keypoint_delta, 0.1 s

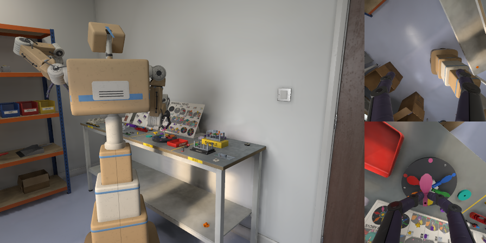R -138 392 1800, 2 98 22, -96 -5 29, 5, tips 0 -10 146, 0 11 146. L -845 122 1623, 0 100 0, 96 0 27, 126, tips 0 75 146, 0 -74 147. Base. Camera 501, 0 19 98, 100 1 0

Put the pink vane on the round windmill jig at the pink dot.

R484514509492501491500502485t500511496i500485493 L500500500500500500500500500 B500500500
